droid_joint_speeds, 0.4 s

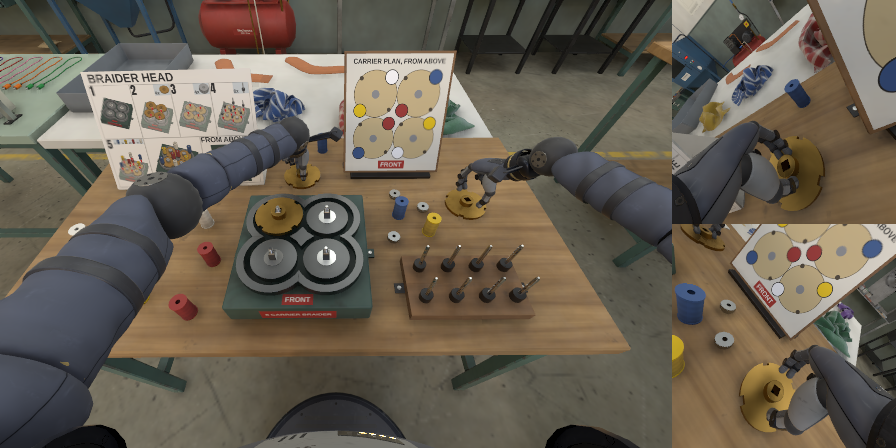R joints 65 56 -74 75 81 -45 -6, 642 -359 43, 0 0 -100, 93 37 0, 53, tips 15 13 124, 24 81 125, 6 81 125, -10 40 67, -22 39 60. L joints 74 6 -86 38 48 -55 57, 759 100 23, 0 0 -100, -98 -21 0, 31, tips 15 -23 125, 24 -68 126, 7 -70 125, -10 -40 66, -21 -39 59. Torso joints 686. Base. Head 0 52. Camera 124 0 571, 62 0 -78, 0 -100 0

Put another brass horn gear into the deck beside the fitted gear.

[0.00, 0.00, 0.00, 0.00, 0.00, 0.00, 0.00, 0.44, 0.000, 0.000, 0.000, 0.000, 0.000, 0.000, 0.000, 0.000, 0.000, 0.000, 0.000, 0.000, 0.000, 0.000, 0.000, 0.02, 0.01, -0.05, 0.02, 0.04, 0.00, 0.02, 0.87, 0.003, -0.032, -0.011, -0.003, 0.014, -0.005, -0.001, 0.016, -0.005, 0.000, 0.000, -0.002, 0.000, -0.001, -0.002, -0.002, 0.000, 0.000, 0.000, 0.00, 0.00]
